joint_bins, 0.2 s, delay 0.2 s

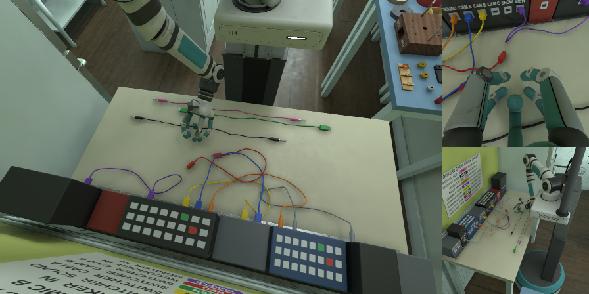R joints 45 71 139 -26 -81 129, 386 -172 44, 79 -18 -58, -59 -46 -66, 33, tips 0 -28 146, 27 -9 147, 14 20 147, 12 -17 93, -23 -7 146. Torso joints 856. Base. Camera 707 59 735, -39 -15 -91, -22 97 -7

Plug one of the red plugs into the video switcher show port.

109 125 127 150 128 142 53 128 128 128 128 128 128 128 128 128 128 128 128 128 128 128 128 128 128 128
